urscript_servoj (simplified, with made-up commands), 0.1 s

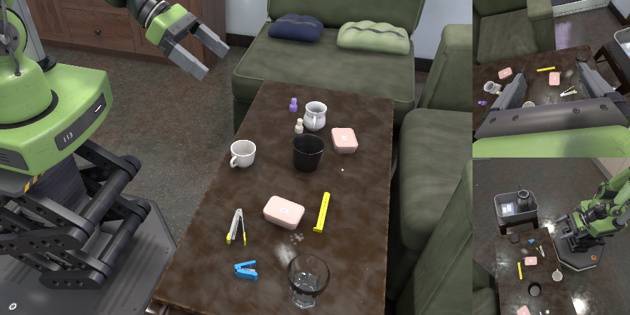R joints -72 30 -20 146 42 -21 -115, 379 160 410, 84 -7 -54, -5 -100 5, 94. Torso joints 57. Camera 644 -488 778, -24 71 -67, 95 31 -1
servoj([-1.2646, 0.5254, -0.3429, 2.5497, 0.7342, -0.3666, -2.0005])
rq_move(0)
set_torso([0.057])

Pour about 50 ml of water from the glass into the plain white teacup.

servoj([-1.0913, 0.6690, -0.3591, 2.5573, 0.6607, -0.6058, -2.0174])
